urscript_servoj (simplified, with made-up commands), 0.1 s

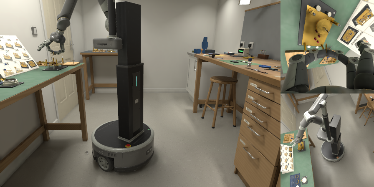R joints -81 23 -35 133 -34 4 30, 439 335 1009, 46 16 -88, 52 75 40, 0, tips 0 -14 157, 30 100 174, 0 7 160, -30 105 171. Torso joints 843. Base. Camera -1003 1205 1130, 53 -79 -30, -83 -55 0
servoj([-1.4085, 0.4035, -0.6033, 2.3130, -0.5873, 0.0782, 0.5248])
rq_move(255)
set_thumb([0.000, -0.014, 0.157])
set_index([0.030, 0.100, 0.174])
set_middle([0.000, 0.007, 0.160])
set_ring([-0.030, 0.105, 0.171])
set_torso([0.843])
set_base([0.000, 0.000, 0.0000])

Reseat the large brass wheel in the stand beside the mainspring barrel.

servoj([-1.4104, 0.4039, -0.6045, 2.3131, -0.5870, 0.0784, 0.5257])
set_thumb([0.000, -0.011, 0.156])
set_index([0.030, 0.101, 0.174])
set_middle([0.000, 0.003, 0.158])
set_ring([-0.030, 0.102, 0.172])
